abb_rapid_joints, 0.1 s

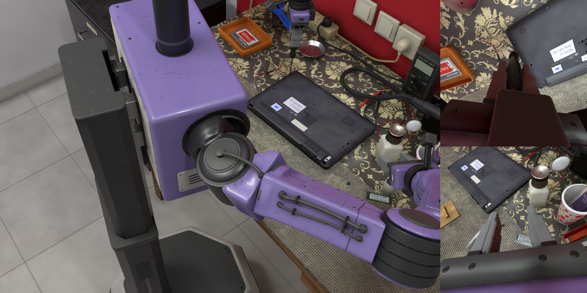R joints 111 57 37 103 4 -35 87, 512 -168 177, 20 79 -58, 97 -24 0, 42. L joints 74 67 96 101 52 100 164, 497 338 162, 0 0 -100, -34 -94 0, 23. Torso joints 787. Base. Camera -107 -685 1096, 21 59 -78, 94 -34 -1
T_ROB_R: MoveAbsJ [111.2,57.3,37.4,102.6,3.8,-35.3,86.8], vmax, fine, tool0;
T_ROB_R: g_MoveTo 41.6;
T_ROB_L: MoveAbsJ [74.1,66.8,96.4,100.8,51.8,100.0,163.6], vmax, fine, tool0;
T_ROB_L: g_MoveTo 23.2;
Set_torso [786.6];
Set_base [0.0,0.0,0.0];

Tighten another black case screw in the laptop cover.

T_ROB_L: MoveAbsJ [74.0,66.8,96.4,100.9,51.7,100.0,164.0], vmax, fine, tool0;
T_ROB_L: g_MoveTo 0.0;
Set_base [0.1,0.0,0.0];
